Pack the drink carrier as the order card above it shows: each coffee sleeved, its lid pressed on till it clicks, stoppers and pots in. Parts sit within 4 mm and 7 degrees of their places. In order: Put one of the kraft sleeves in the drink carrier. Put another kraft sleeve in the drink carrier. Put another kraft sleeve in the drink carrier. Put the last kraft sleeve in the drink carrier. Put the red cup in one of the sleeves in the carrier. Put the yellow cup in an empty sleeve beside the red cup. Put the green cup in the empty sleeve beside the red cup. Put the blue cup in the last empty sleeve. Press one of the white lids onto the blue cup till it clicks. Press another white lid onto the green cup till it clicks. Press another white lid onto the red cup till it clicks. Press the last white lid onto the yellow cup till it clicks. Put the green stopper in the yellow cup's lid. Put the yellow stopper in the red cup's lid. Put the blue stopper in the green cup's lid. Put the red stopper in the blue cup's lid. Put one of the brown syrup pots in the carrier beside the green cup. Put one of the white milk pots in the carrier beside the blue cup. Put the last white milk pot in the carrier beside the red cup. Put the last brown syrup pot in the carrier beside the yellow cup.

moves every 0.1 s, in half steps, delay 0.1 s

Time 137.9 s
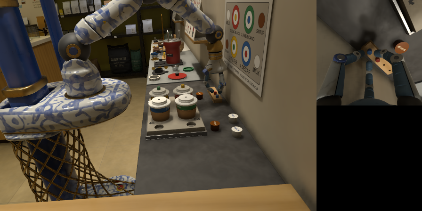C526 R561598489507600500467502594026t500479647i519511647m482510646e492489470

R502528501
R500520500
R500508500
hold
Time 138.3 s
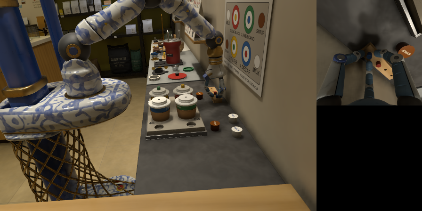C526 R561604489507600500467502594026t500479647i519511647m482510646e494492470

hold
Rt500503500i497498500m502499501
Rt500505500i495497500m504498501
Rt500505500m504498500
Rt500505500i495497500m506497500
Rt500505500i495497500m506497500
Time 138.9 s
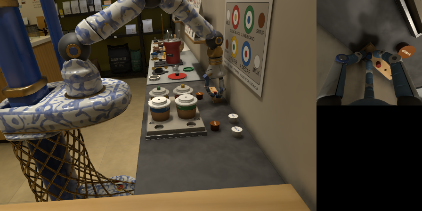C526 R561604489507600500467502594019t500483647i515509647m485509647e494492470

Rt500505500i495497500m505497500
Rt500505500i494497499
Rt500504498i494496496m506496496
Rt500508495i489494493m511493493
